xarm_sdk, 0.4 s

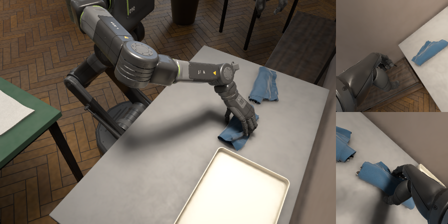R 592 -142 16, 0 0 -100, 100 -7 0, 69, tips 15 5 124, 21 89 125, 4 89 125, -13 89 122, -28 91 108. L 525 298 244, 0 0 -100, -100 7 0, 47, tips 15 -15 124, 21 -78 125, 4 -78 125, -13 -78 121, -28 -80 110. Base. Camera 640 -800 767, -30 58 -75, 88 48 1
right.set_servo_cartesian([592.0, -142.4, 15.7, -179.9, 0.0, 85.8])
right.set_gripper_position(611)
right.move_thumb(14.9, 4.7, 124.1)
right.move_index(21.2, 88.5, 125.2)
right.move_middle(4.0, 88.8, 125.2)
right.move_ring(-12.7, 89.5, 121.8)
right.move_little(-28.0, 91.4, 108.2)
left.set_servo_cartesian([524.9, 297.9, 243.9, -179.9, 0.0, -94.1])
left.set_gripper_position(419)
left.move_thumb(15.2, -15.5, 124.2)
left.move_index(21.0, -77.7, 125.2)
left.move_middle(3.6, -77.9, 125.1)
left.move_ring(-12.5, -78.1, 121.4)
left.move_little(-28.0, -80.3, 109.6)
base.move(0.0, 0.0, 0.0)

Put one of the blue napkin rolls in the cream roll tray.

right.set_servo_cartesian([592.0, -142.5, 15.7, -179.9, 0.0, 85.8])
right.set_gripper_position(497)
right.move_thumb(14.9, 11.7, 124.1)
right.move_index(21.2, 82.5, 125.2)
right.move_middle(4.0, 83.8, 125.2)
right.move_ring(-12.7, 84.5, 121.8)
right.move_little(-27.0, 83.4, 109.3)
left.set_servo_cartesian([524.9, 297.9, 243.9, -179.8, 0.0, -94.0])
left.set_gripper_position(422)
left.move_thumb(15.3, -15.7, 124.2)
left.move_index(21.0, -78.2, 125.1)
left.move_middle(3.7, -78.5, 125.0)
left.move_ring(-12.4, -77.7, 121.3)
left.move_little(-28.0, -79.6, 108.9)
base.move(0.1, 0.1, 0.0)
